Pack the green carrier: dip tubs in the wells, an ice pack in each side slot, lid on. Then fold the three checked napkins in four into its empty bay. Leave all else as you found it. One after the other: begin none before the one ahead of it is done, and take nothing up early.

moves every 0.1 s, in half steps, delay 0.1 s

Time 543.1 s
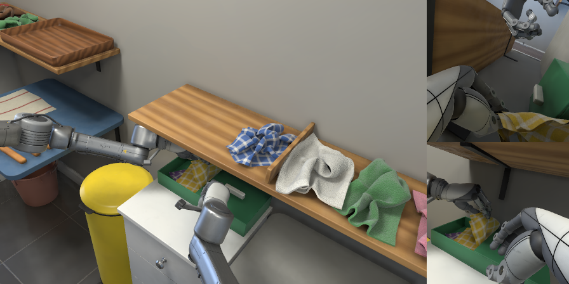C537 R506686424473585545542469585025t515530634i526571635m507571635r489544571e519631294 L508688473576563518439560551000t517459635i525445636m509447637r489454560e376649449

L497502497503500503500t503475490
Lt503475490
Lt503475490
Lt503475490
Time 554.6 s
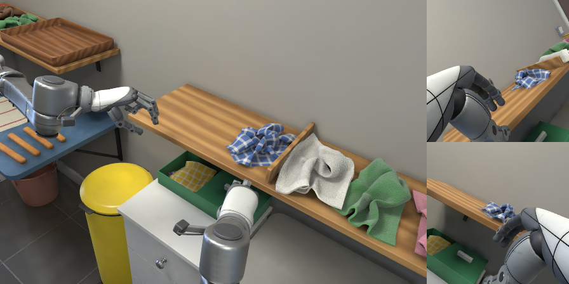C537 R522644381502585553540450577059t512513634i526588635m507588635r489544571e511597248 L468623431558580514427559467033t515474634i526425635m507424635r489457571e353612467

R522460495500506490500 L569470490509492498500e587478486
R522458498500506490500 L570476494507494496500e577484484
R521460501500506487500 L571486499506494498500
R521458504500506487500e502478512 L573492505506494498500
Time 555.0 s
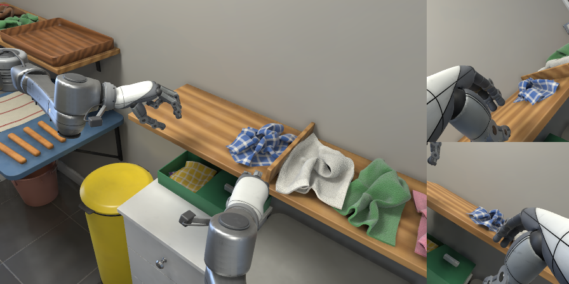C537 R529635380512584553539447575059t512513634i526588635m507588635r489544571e510592247 L486617429558579522429562466033t515474634i526425635m507424635r489457571e370608464

R521460504500506490500 L573500507506494498500
R522460505500506490500 L573506510
R519464505501506489500 L567508510503496497500
R517464505501506489500 L562506509503496497500
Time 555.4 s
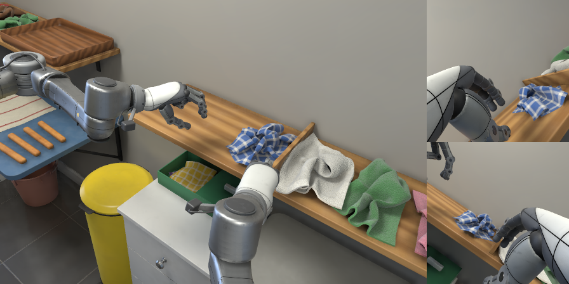C537 R534627381519583552539445574059t512513634i526589635m507588635r489544571e510588248 L500618431557578526430563465033t515474634i526425635m507424635r489457571e383609458

R513470503501506492500 L550506508503496497500e538504480
R510476502499504493500 L536504506503498497500
R504484502499502496500 L524502504
R501488502500502497500 L513500503
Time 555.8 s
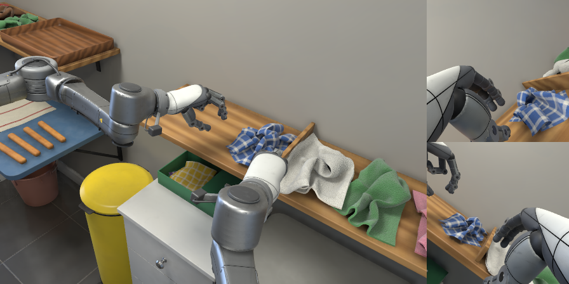C537 R537622381526582551538443573059t512513634i526589635m507588635r489544571e510587249 L511619432557577529432564465033t515474634i526425635m507424635r489457571e390609455

L504500502
hold
hold
hold
